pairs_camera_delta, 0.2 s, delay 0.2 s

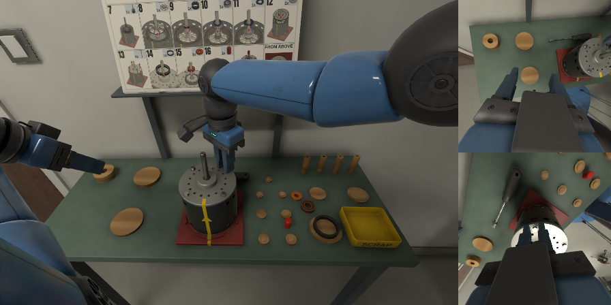R -10 32 551, 5 77 63, 67 45 -59, 18. L -307 23 450, 24 28 93, 94 18 -29, 66. Base. Camera 1314, -5 -77 -64

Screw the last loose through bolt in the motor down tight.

R: position x=+1 y=+1 z=+0 rotation rx=-2.6 ry=-41.3 rz=-34.0 | L: position x=+0 y=+0 z=+0 | base forward=+0 left=+0 turn_left=+0.0
